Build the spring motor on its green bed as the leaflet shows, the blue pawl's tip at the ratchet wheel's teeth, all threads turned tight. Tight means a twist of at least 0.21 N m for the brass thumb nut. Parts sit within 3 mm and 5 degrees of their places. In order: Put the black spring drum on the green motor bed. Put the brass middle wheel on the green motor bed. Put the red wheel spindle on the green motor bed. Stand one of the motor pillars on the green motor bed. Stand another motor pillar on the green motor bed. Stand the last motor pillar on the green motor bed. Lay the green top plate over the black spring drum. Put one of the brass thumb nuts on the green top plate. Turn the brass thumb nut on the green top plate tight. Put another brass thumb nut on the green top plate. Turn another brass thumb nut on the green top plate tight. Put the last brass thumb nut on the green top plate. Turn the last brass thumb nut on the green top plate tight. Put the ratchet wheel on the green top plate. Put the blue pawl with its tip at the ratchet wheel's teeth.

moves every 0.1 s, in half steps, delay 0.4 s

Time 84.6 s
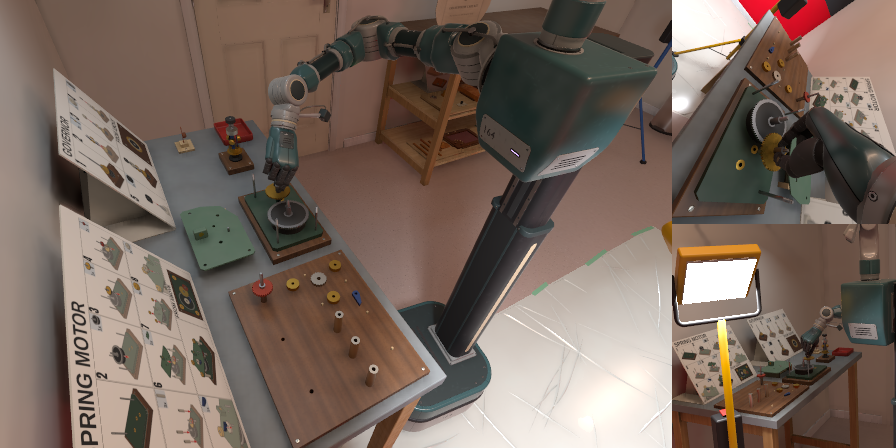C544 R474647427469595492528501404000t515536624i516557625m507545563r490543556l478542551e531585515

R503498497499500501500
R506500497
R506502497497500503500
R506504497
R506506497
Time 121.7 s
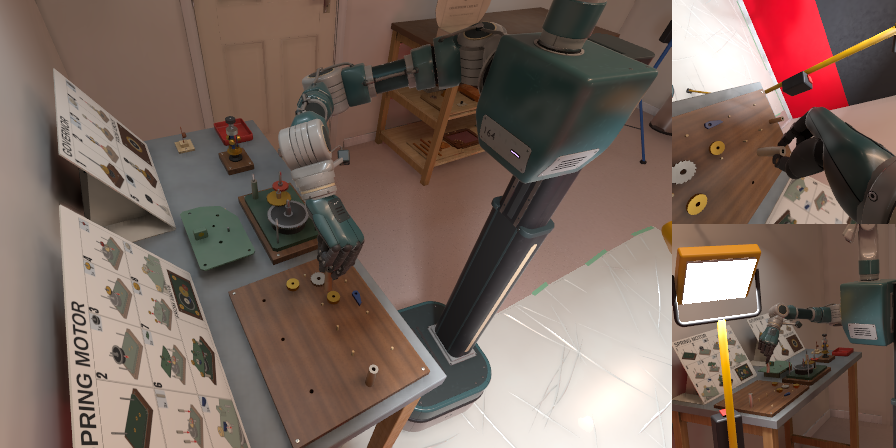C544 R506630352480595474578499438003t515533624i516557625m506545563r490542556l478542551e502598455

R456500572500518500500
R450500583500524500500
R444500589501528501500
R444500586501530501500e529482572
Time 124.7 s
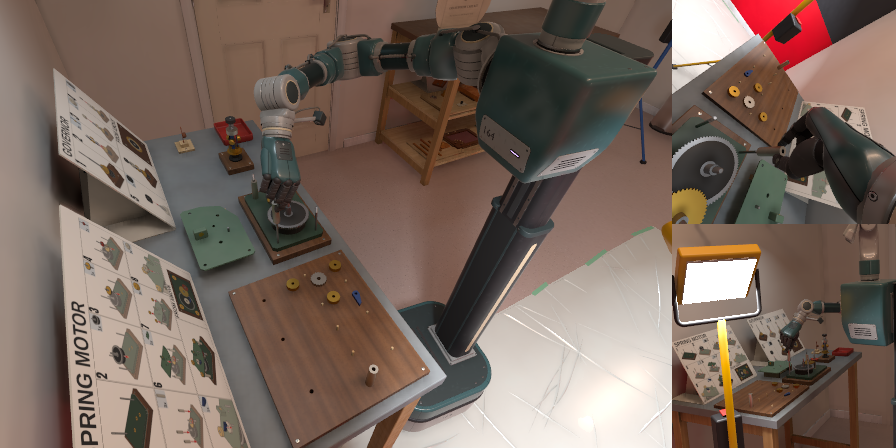C544 R477634396471595485544500410003t515533624i516557625m506545563r490542556l478542551e514592495

R503552500
R504550499
R503542497
R501530499
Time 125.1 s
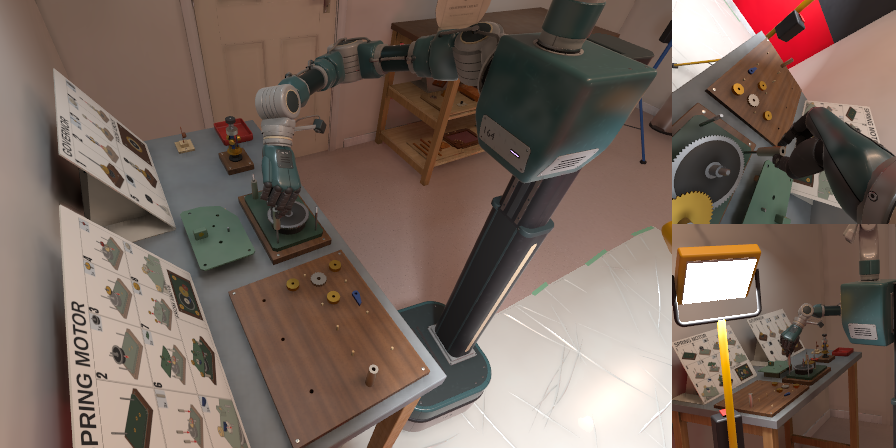C544 R478639396471595486544500410003t515533624i516557625m506545563r490542556l478542551e515594495

R503516500
hold
hold
hold
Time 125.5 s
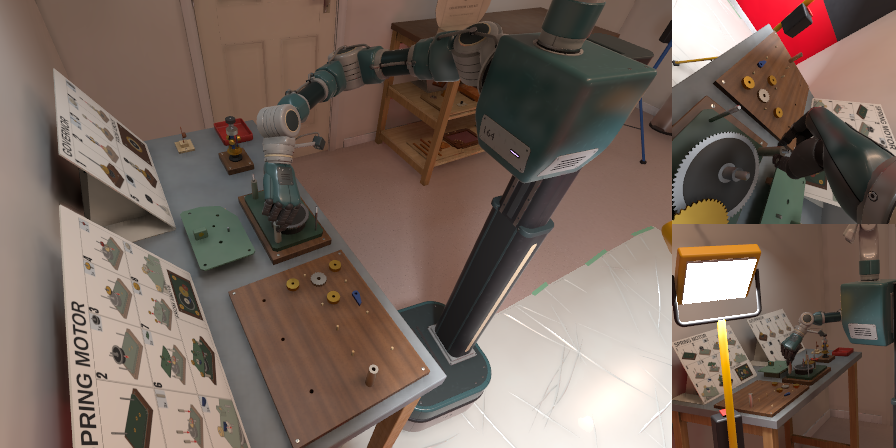C544 R477650396471595485544500410003t515533624i516557625m506545563r490542556l478542551e516598494

Rt502513496i501489496
Rt501504499i501496499
Rt500499500i500501500
Rt500498500i500501500
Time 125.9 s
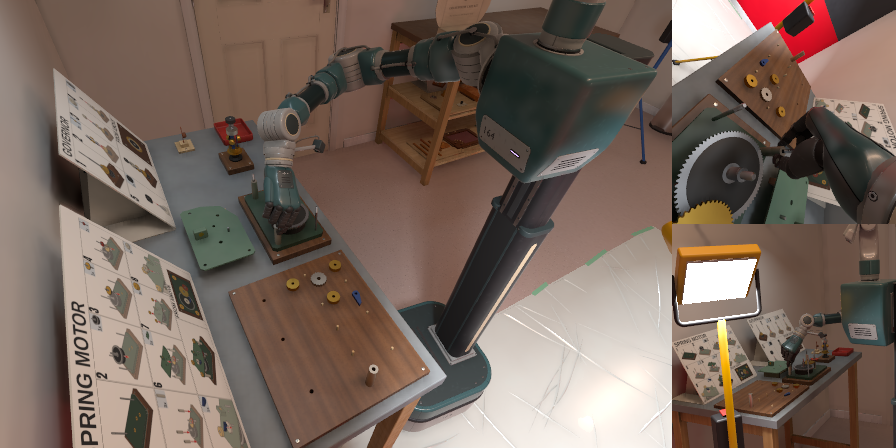C544 R478652396471595485544500410003t515533624i516557625m506545563r490542556l478542551e516599494

Rt500498500i500502500
Rt500498500i500502500
Rt500495500i499507500m500500502r500499501l500499501
Rt500492500i499510500m500498504r500497503l500500503
Rt500495500m500499507r500498506l500499504
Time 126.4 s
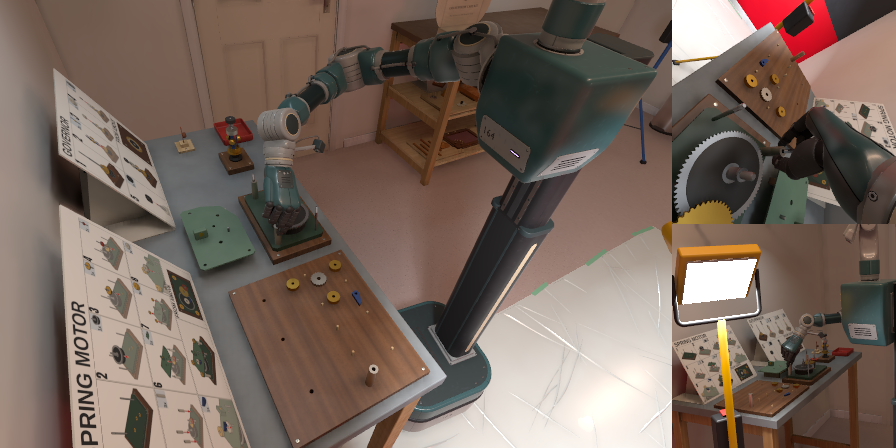C544 R478652396471595485544500410005t515531625i516559626m506545563r490542556l478542551e516599494

Rm500500504l501498506
Rm500500503
Rm500500502r500500502l500499502
Rr500500502l500500502
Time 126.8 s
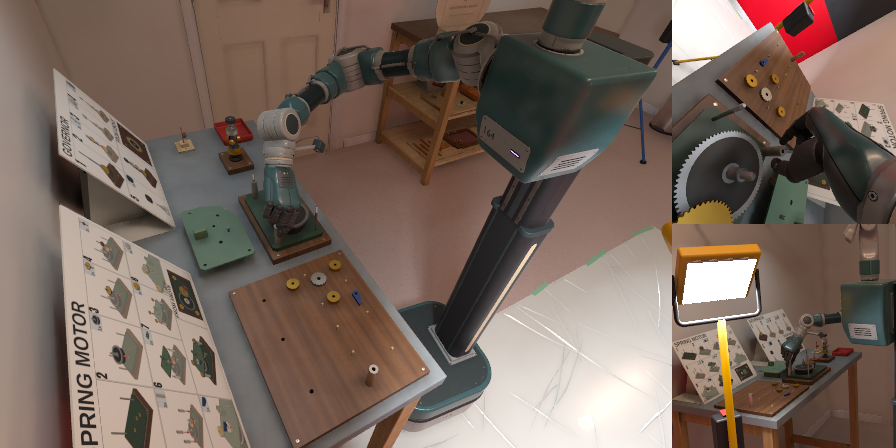C544 R478651396471595485544500410015t515525625i515567626m506543566r490540558l478542553e516599494

Rm500500502r500500502
Rm500500502r500500502
Rm500500502r500500502
Rm500500502l501499501
Rm500500502
Rm500501502
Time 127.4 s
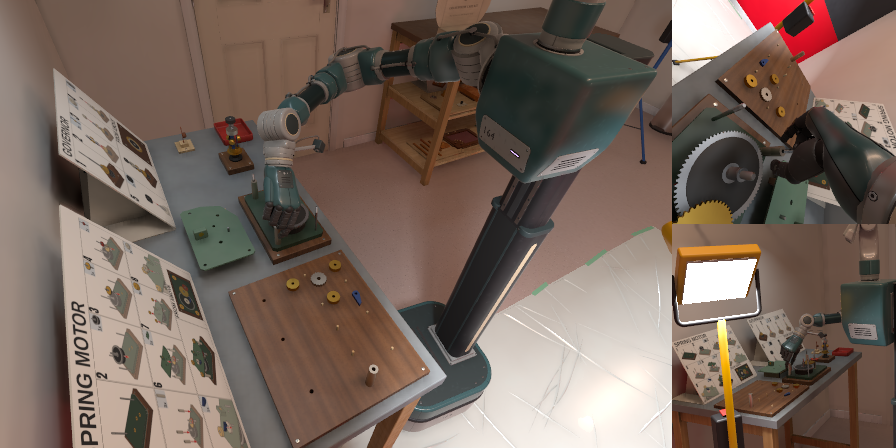C544 R478651396471595485544500410018t515524625i515570626m506543571r490540564l478540559e516599494

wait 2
R503488497
R503474497
R501460499
R506452497
R513444485501494501500e487478493
R524444468501488501500e480480480
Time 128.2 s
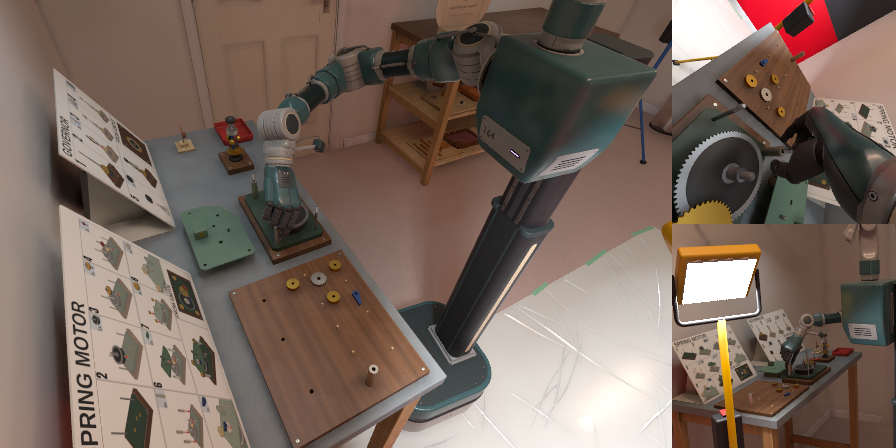C544 R478651396471595485544500410018t515524625i515570626m506544574r490540566l479539560e516599494

R534458449500480500500
R543478438500476500500
R541490439501478499500
R538496442501480499500
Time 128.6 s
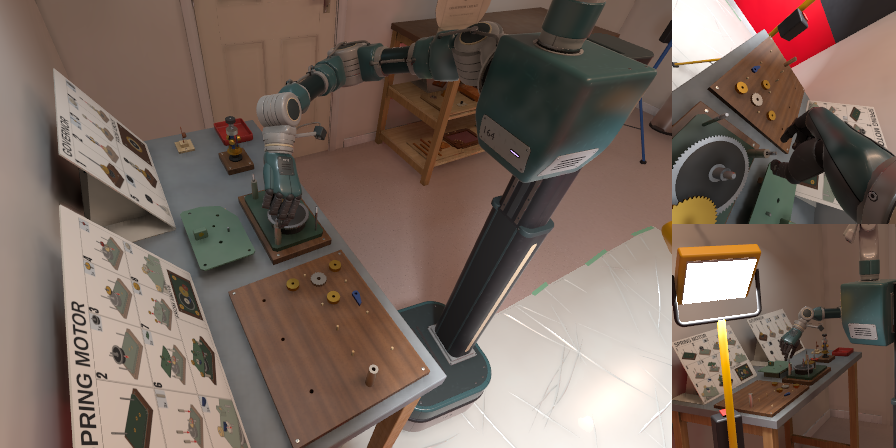C544 R478641395471595485545500411018t515524625i515570626m506544574r490540566l479539560e515595494

R544498434500478500500
R553500422500474500500
R560498413500474500500e475508421
R563500407500476500500e478506415
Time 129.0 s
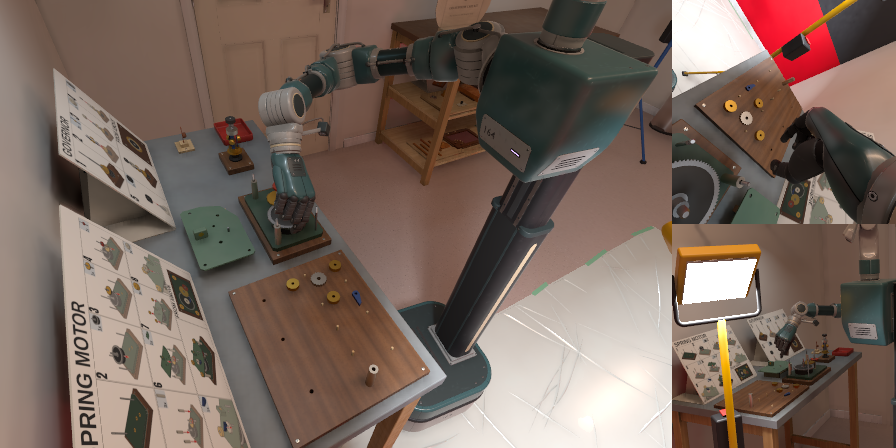C544 R486635383474595482558500419018t515524625i515570626m506544574r490540566l479539560e510595485

R564500406500480500500e483508412
R566500407500484500500e489508409
R564506408500484500500
R563514407499482501500
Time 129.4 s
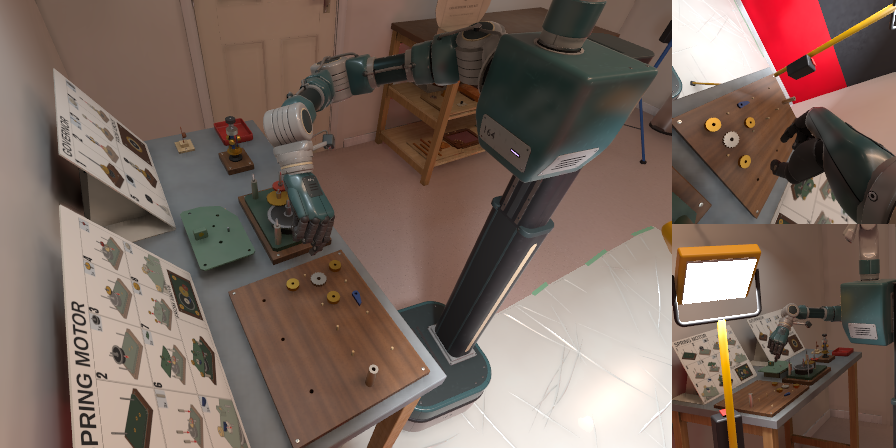C544 R496635368478595477572500430018t515524625i515570626m506544574r490540566l479539560e505598471

R561526408500480500500
R560534413500480500500
R560540415500478500500
R556546420499478501500
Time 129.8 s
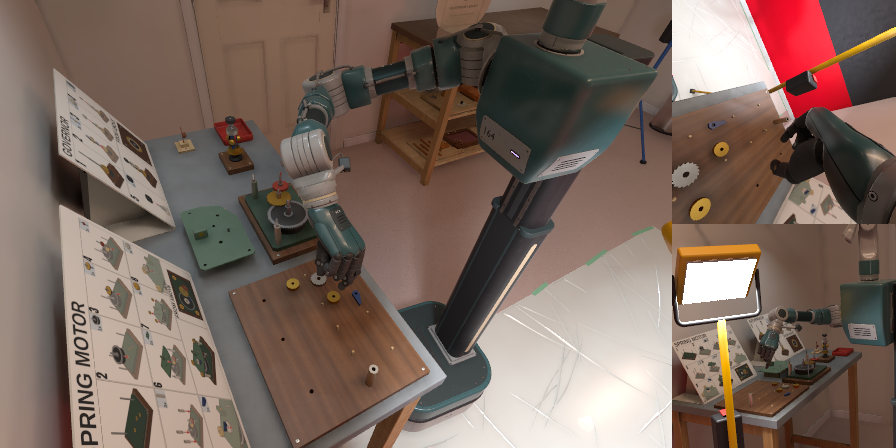C544 R509636348481595475581500441018t515524625i515570626m506544574r490540566l479539560e502599451

R541550434499484501500e529512427
R526552452500490500500
R510542470t500499500
R503530486499498501500
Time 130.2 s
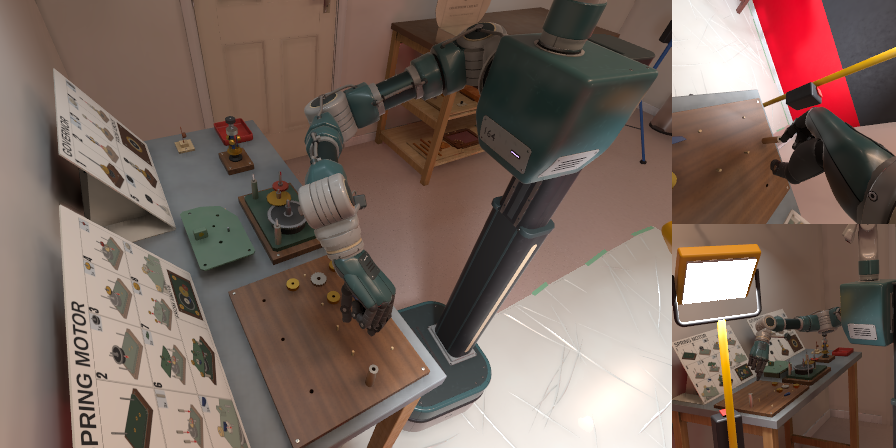C544 R522643329485595473589500454018t515524625i515570626m506544574r490540566l479539560e506603430

R500516497
R500506500
hold
hold
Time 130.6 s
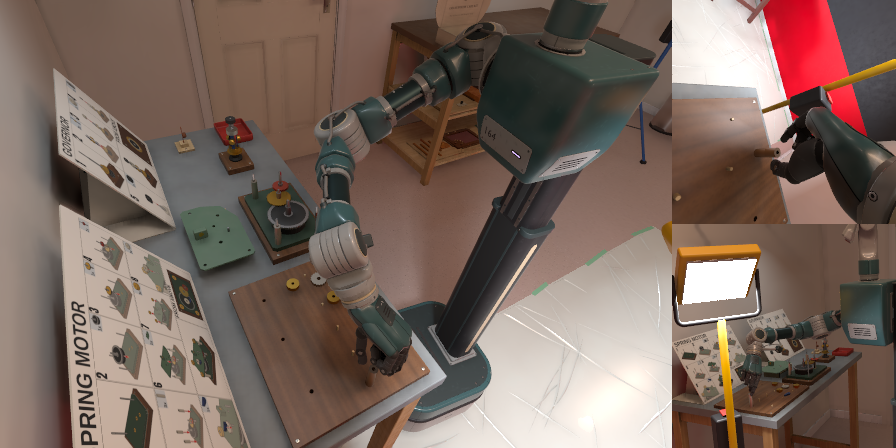C544 R528653317488595472592500462018t515524625i515570626m506544574r490540566l479539560e512606418

hold
hold
hold
R501500501
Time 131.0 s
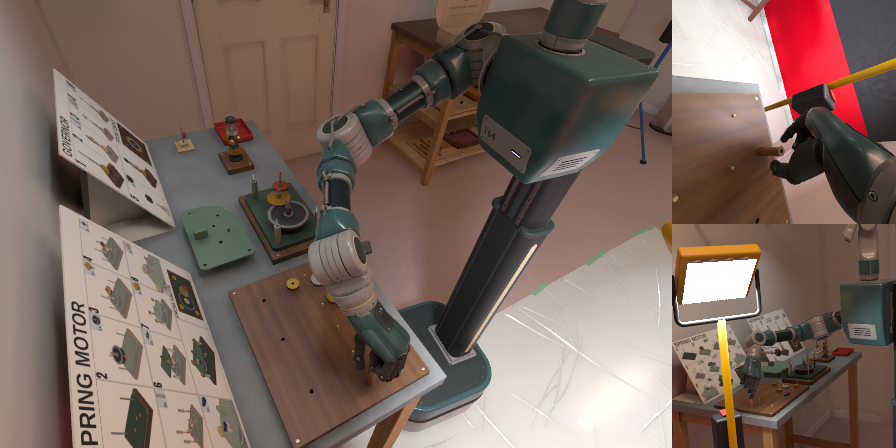C544 R527655317487595471592501462019t515523625i515570626m506544574r490540566l479539560e512607418

hold
R501500501
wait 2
R503502500t500504500i500495500
R504504501t500506500i500493500
Rt500506500i500493500
Rt500506500i500493500
Rt500505500i501493500
Rt500505500i501493500
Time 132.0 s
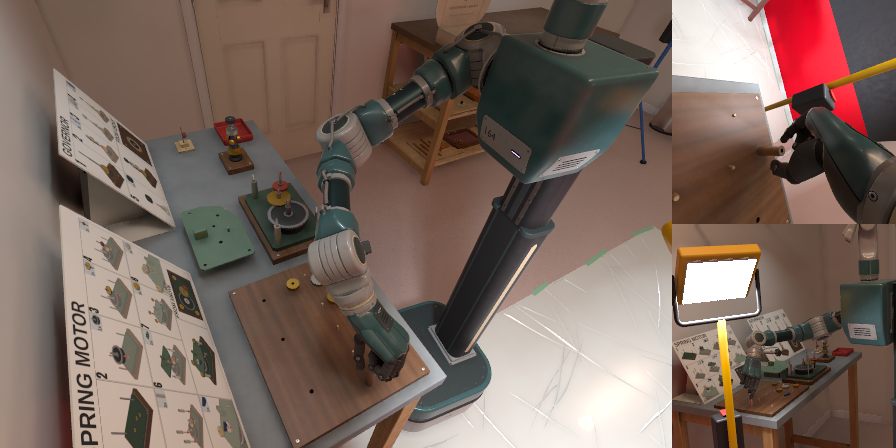C544 R527656317487595471592501462016t515525625i515568626m506544574r490540566l479539560e512607418

Rt500505500i501492500
Rt500505498i501494498l500500499
Rt501511496i502489495m500500497r500501498l500500498
Rt502517494i503484493r500500497l501500497
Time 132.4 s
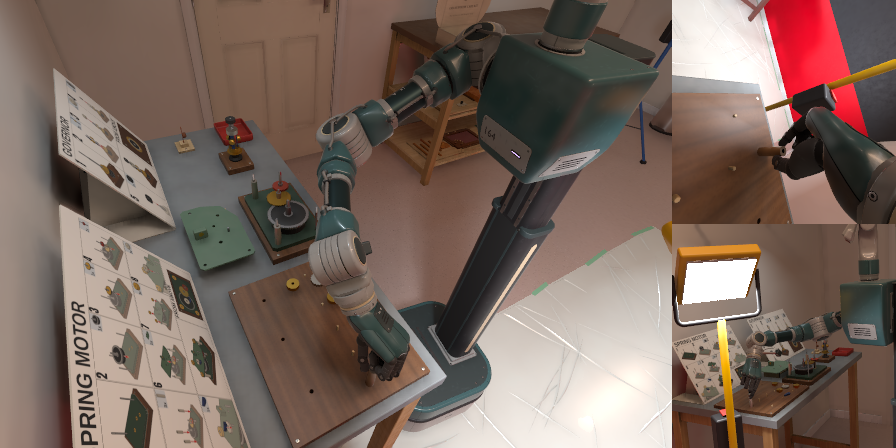C544 R528656317487595471592501462006t515531625i516560626m506544574r490540566l479539560e512608418

Rm500500497
Rt502517495m500500497r500500497l501501497
Rm500500497r500500497
Ri502484494m500500497l500500498
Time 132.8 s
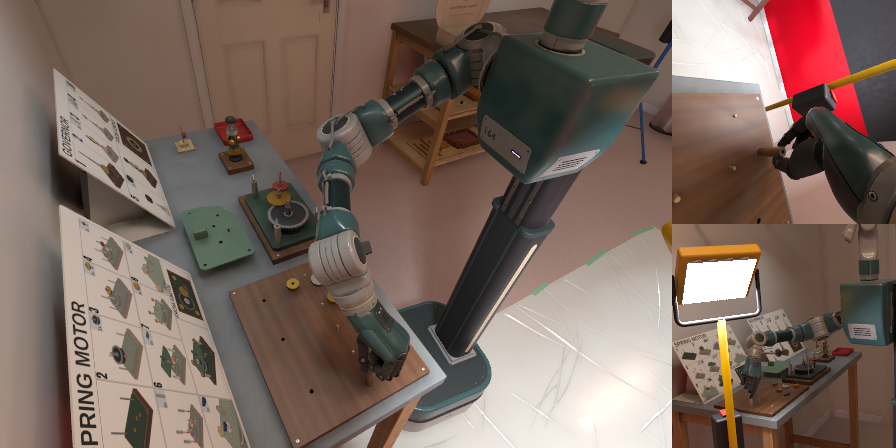C544 R527656317487595471592501462004t515532624i516557626m506544573r490540565l479539559e512608418

Rm500500497r500500497l500500498
hold
R501498501t503516495m500500497r500501497l500501498
R501490501
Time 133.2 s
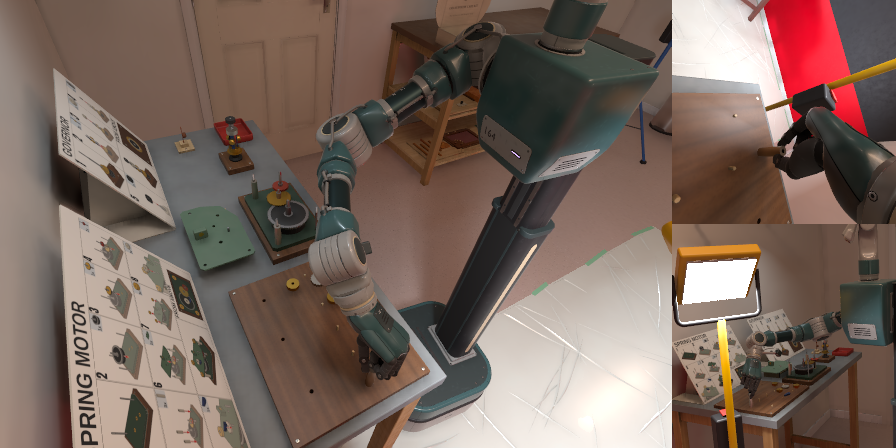C544 R528656317487595471592501462003t515533624i517558626m507544569r490540561l479540555e512608418

R501478501m500500497r500501498l500501498
R499464510500502500500
R494454525500506500500
R487448547500512500500m500501498r499501499l500501499
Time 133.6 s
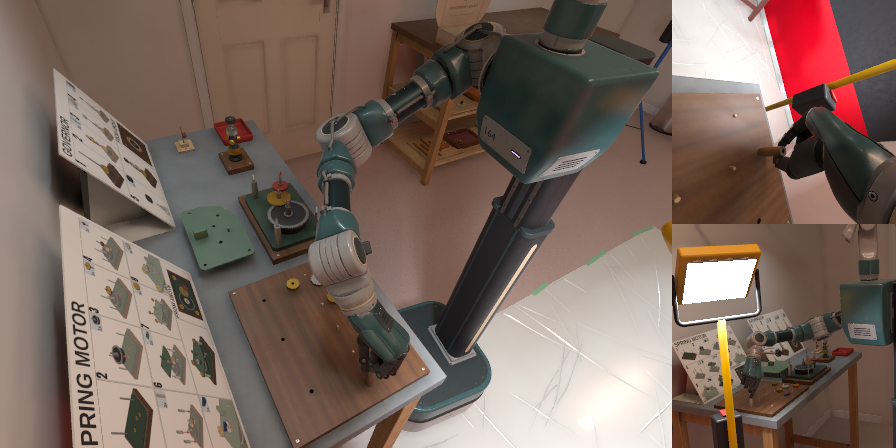C544 R527656317487595471592501462003t515533624i516557626m507544566r490540558l479540553e512608418

R483442565500514500500
R480440576500516500500
R478442581501518499500r500502499e473474583
R477446582501518499500e477472588
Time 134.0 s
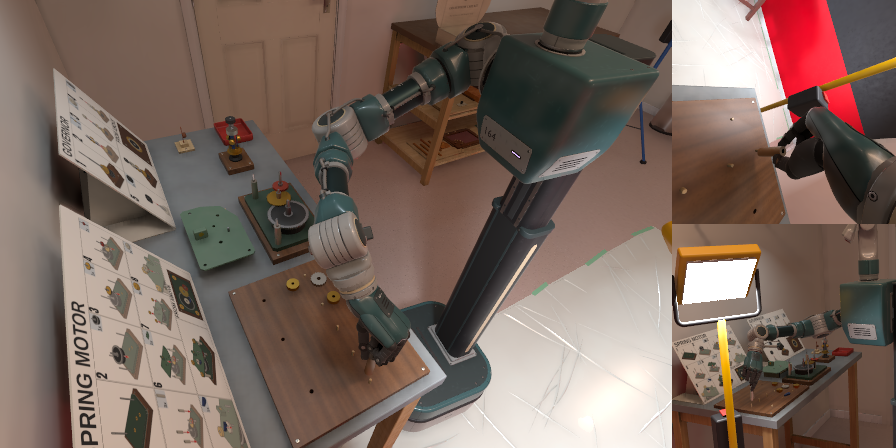C544 R526648321486595471591501459003t515533624i516557626m507544564r490541557l478541552e510605421

R477450585500518500500
R477460588500516500500
R477468585501514499500
R480482571501512499500
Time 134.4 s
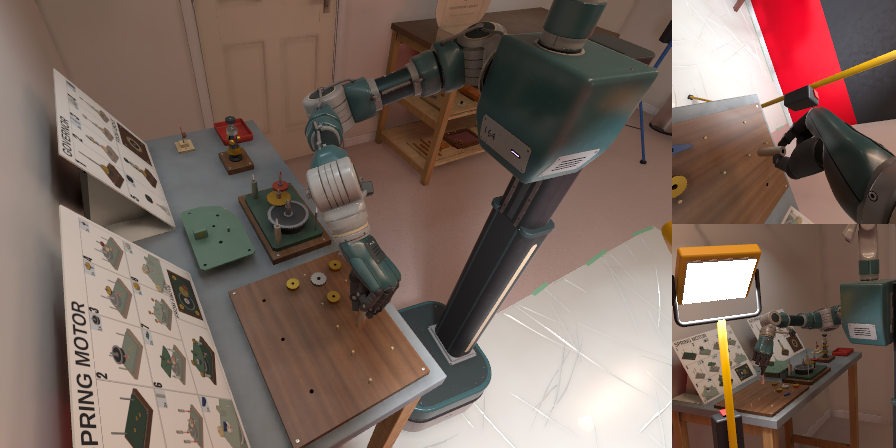C544 R521636337483595473585500448003t515533624i516557626m507545562r490543556l478542551e504601437

R483492559501510499500
R484498558503508500500
R483498565501510501500
R480500579500514500500
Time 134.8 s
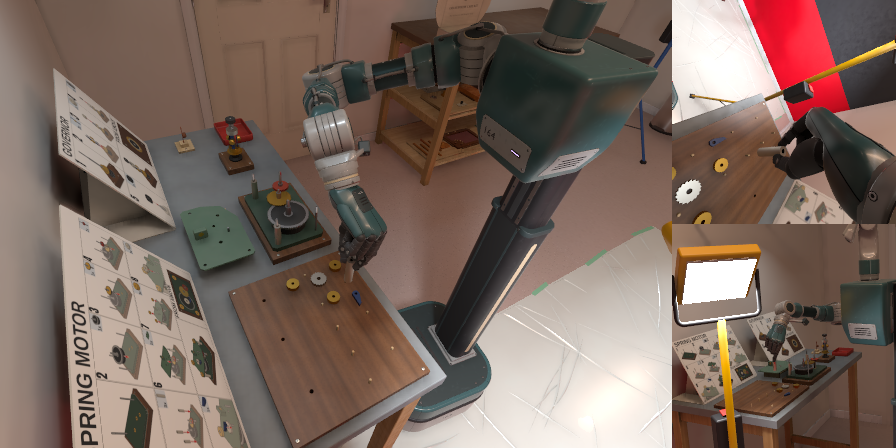C544 R516628356481595475579500438003t515533624i516557626m507545562r490543556l478542551e502597457

R475500592500520500500e532482601
R473500597500524500500
R471498596500526500500
R473500595501530499500
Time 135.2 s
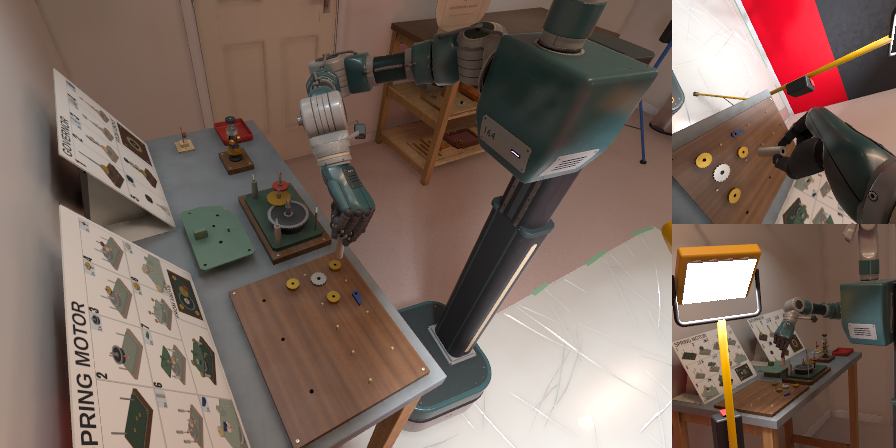C544 R511627369478595477574500433003t515533624i516557626m507545562r490543556l478542551e504596471

R476500592503530500500
R478500581501528501500
R483502565500522500500
R488508540500514500500
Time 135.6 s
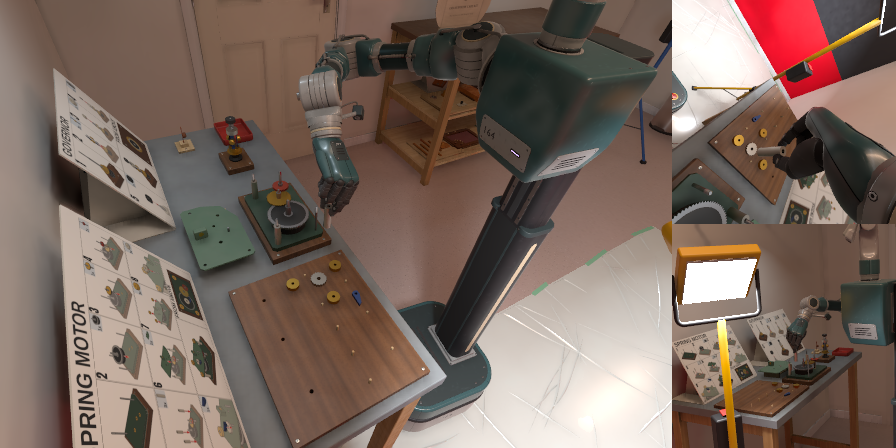C544 R505627390475595481561500421003t515533624i516557626m507545562r490543556l478542551e513592493

R496512518
R500510506503504500500
R500506503
R503502500500500500500
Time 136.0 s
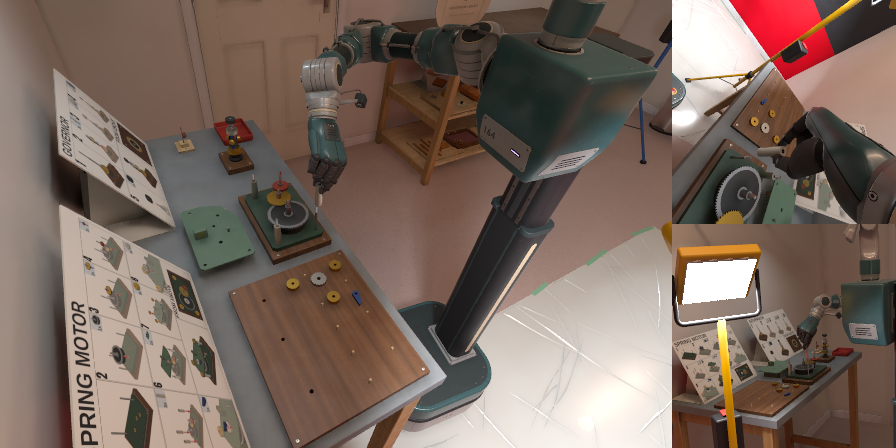C544 R500628407472595486545500411003t515533624i516557626m507545562r490543556l478542551e524586509

R503500500
hold
hold
hold
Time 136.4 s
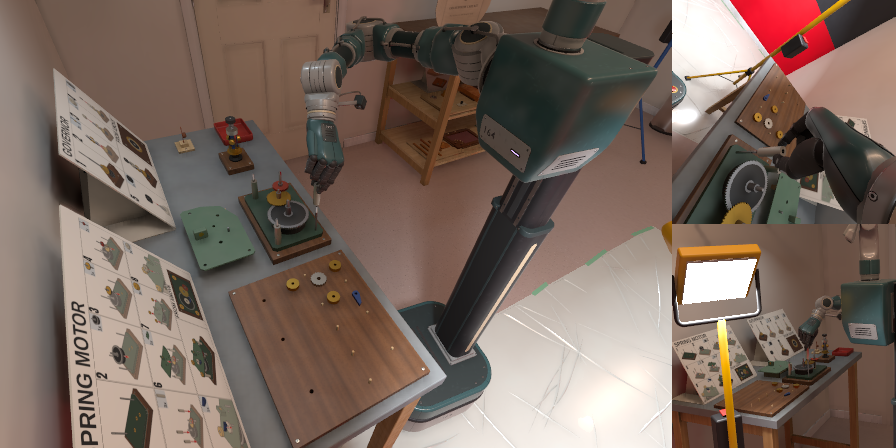C544 R499630408472595488543501410003t515533624i516557626m507545562r490543556l478542551e526585511

hold
Rt504516494i503485494
R504498496
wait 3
R504502499
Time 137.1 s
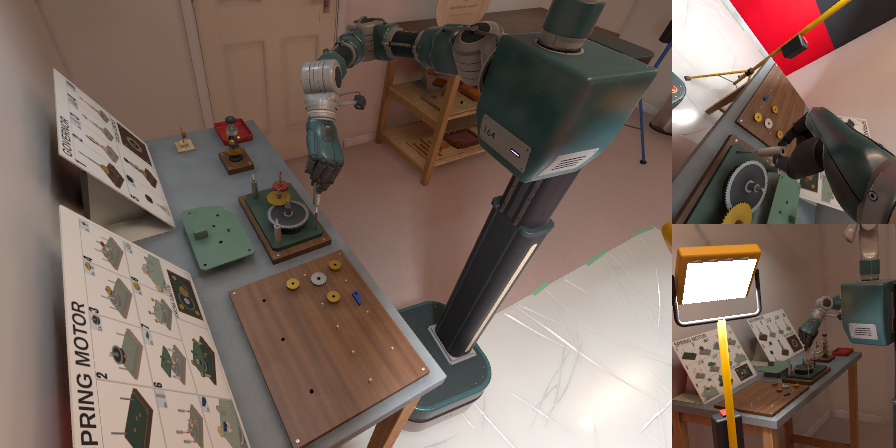C544 R499630408472595487543500410003t515533624i516557626m507545562r490543556l478542551e526585511

R503504497
R503508497
R501508499
R501508499
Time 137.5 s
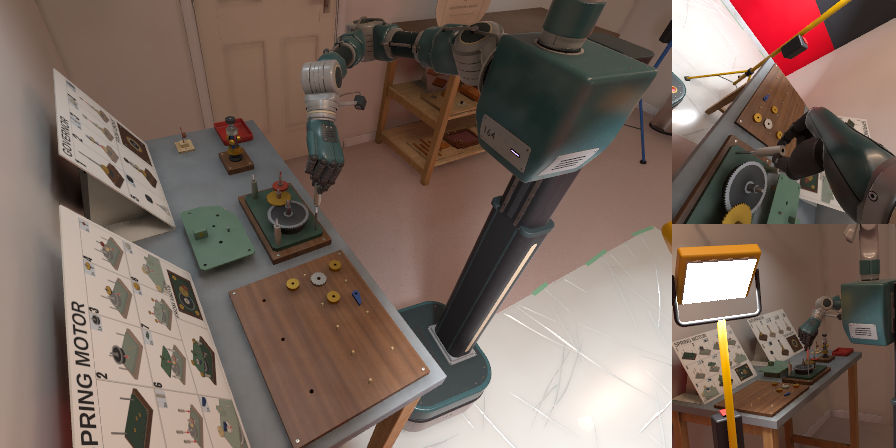C544 R499630408472595487543500410003t516533624i517558626m507545562r490543556l478542551e526585511

R501508499
R503510497
R504508499
R504506499
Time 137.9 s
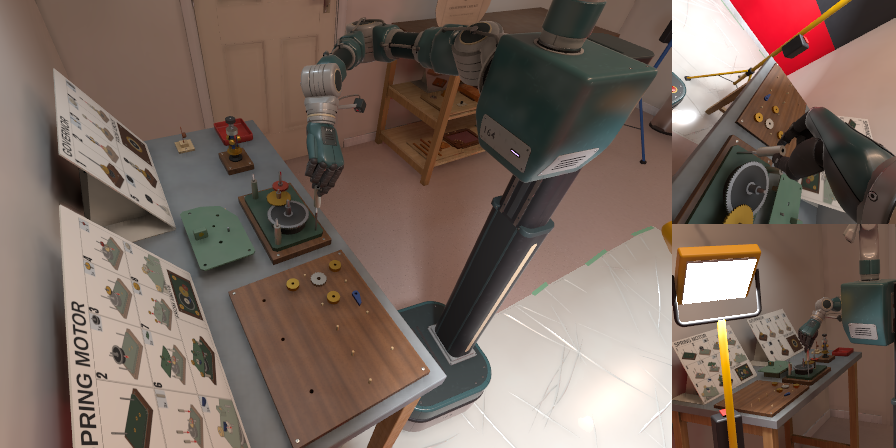C544 R499632408472595487543500410003t516533624i517558626m507545562r490543556l478542551e526586511

hold
hold
hold
R503510500
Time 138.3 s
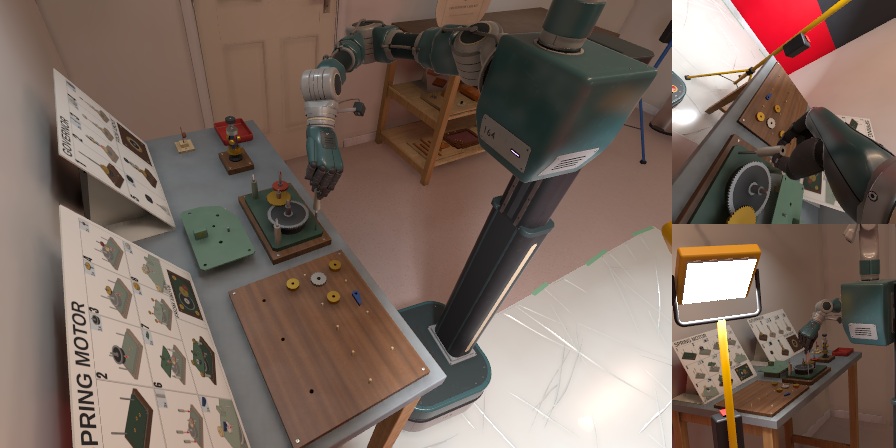C544 R499634408472595487543500410003t516533624i517558626m507545562r490543556l478542551e526587511

R503524500497500500500
R503540500
R501548501497500500500
R503552500e504508501
R503550500
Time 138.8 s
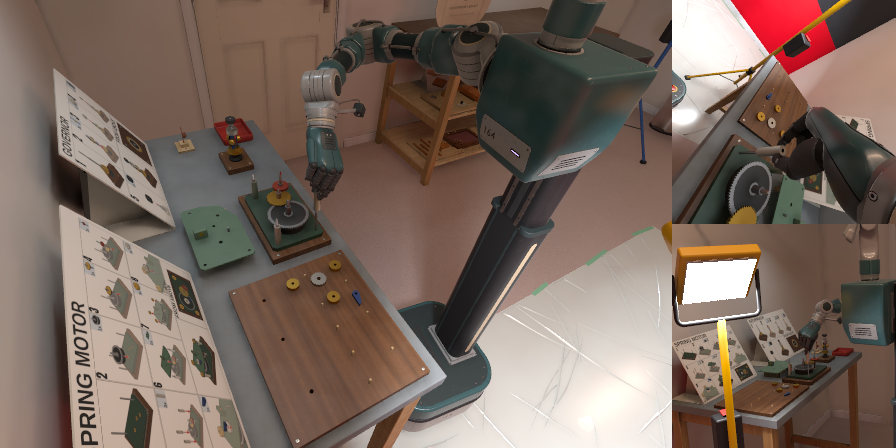C544 R499635408472595487543500410003t516533624i517558626m507545562r490543556l478542551e526587511

R503542497
R503532497
R504516499
hold
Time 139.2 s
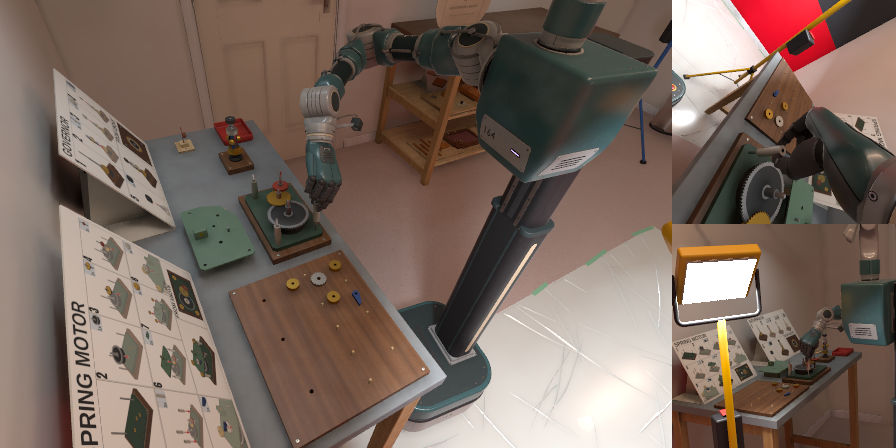C544 R499643408472595485543498410003t516533624i517558626m507545562r490543556l478542551e528589511

hold
hold
Rt503512497i501488496
Rt501504499i500496499
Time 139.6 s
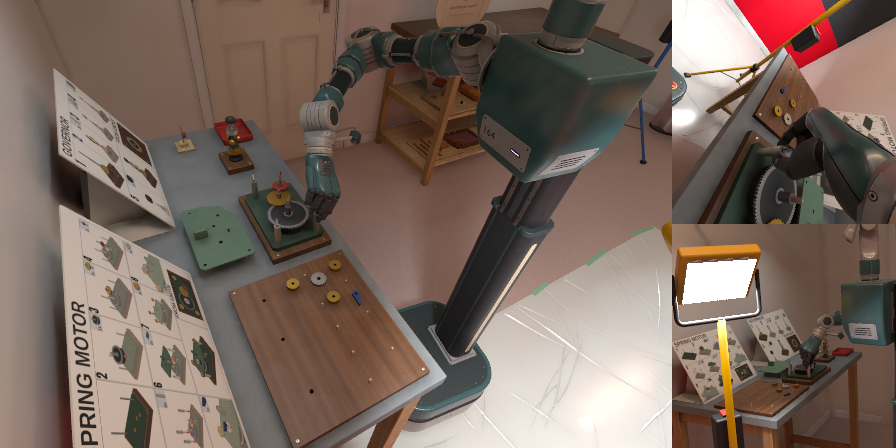C544 R499652408472595485543498410003t516533624i517557626m507545562r490543556l478542551e528592510

Rt500499500i500501500
Rt500499500i500501500
Rt500498500i500502500
Rt500498500i500502500
Rt500494500i500507500m500500502r500499501l500499501
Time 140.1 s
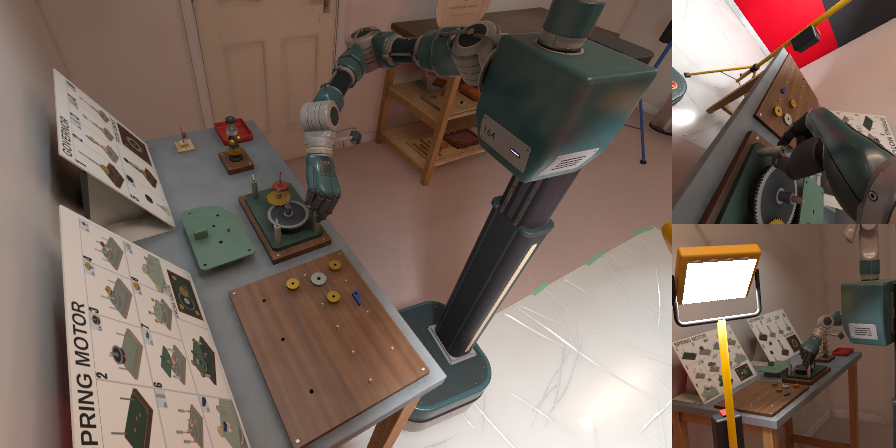C544 R499652408472595485543498410004t516532624i517558626m507545562r490543556l478542551e528592510

Rt500492500i499510500m500497504r500499502
Rt499495500m500498508r500498506l501498505
Ri498504499m500498508r500499504l501499504
Rm500500506r500498507l500500504
Rm500501504r500499505l500499504
Rm500500502l501499504
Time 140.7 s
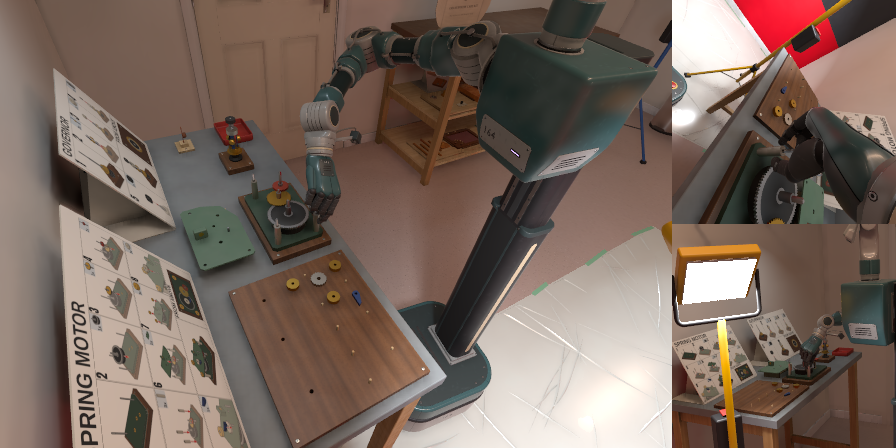C544 R499652408472595485543498410014t516526624i517565626m507544564r490542557l478541552e528591510

Rm499501502r500500502
hold
Rm499501502
hold
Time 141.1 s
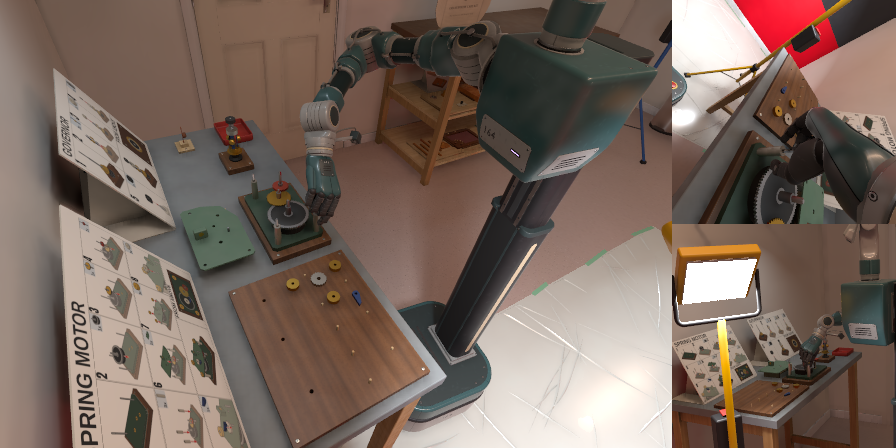C544 R499652408472595485543498410017t515524624i515569625m507543572r490540564l478540557e528592510

R501500499
hold
hold
Rm501501501
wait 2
R503488497t500494500i500506500m500500502
R501476499500502500500
R493468496501506499500t500494500m500499500
R484468493503512497500
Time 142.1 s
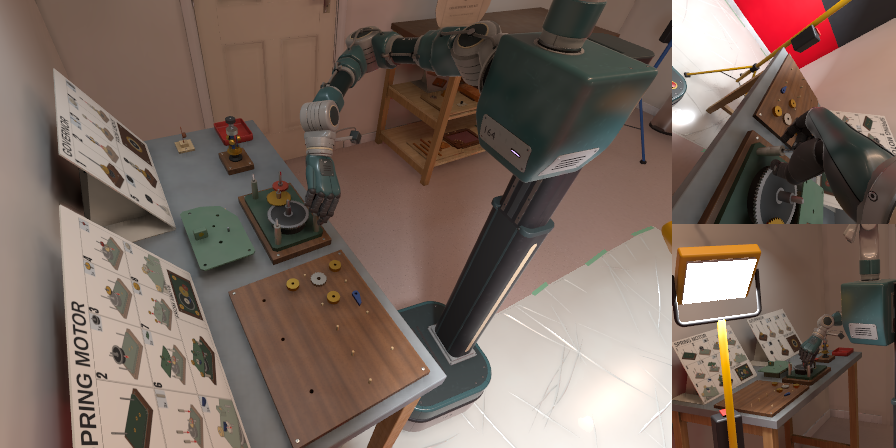C544 R499651408472595485543498410018t515524624i515570625m507544574r490540566l479539559e528592510

R470470490504520496500
R460472488504528496500
R453472487506532494500m499500499
R449470486507534493500
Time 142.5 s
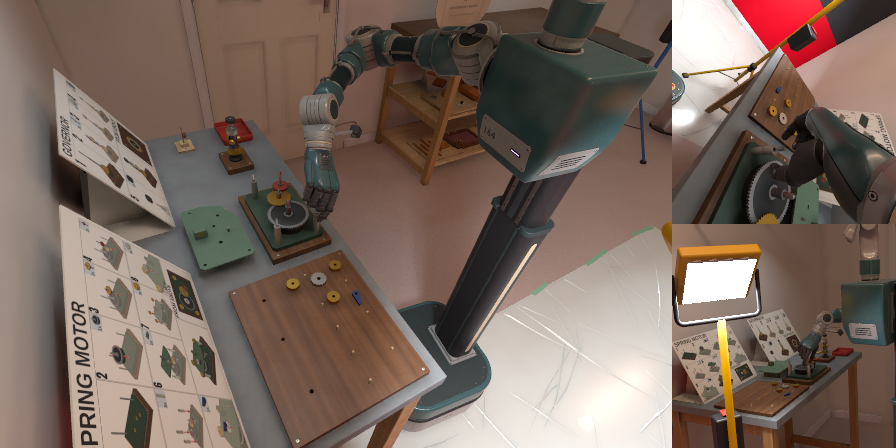C544 R498647408473595487540499408027t515518624i515576625m507544575r490540566l479539559e527590511

R445472484507536493500
R445474484506536494500
R448478487506536494500
R452482488506534494500
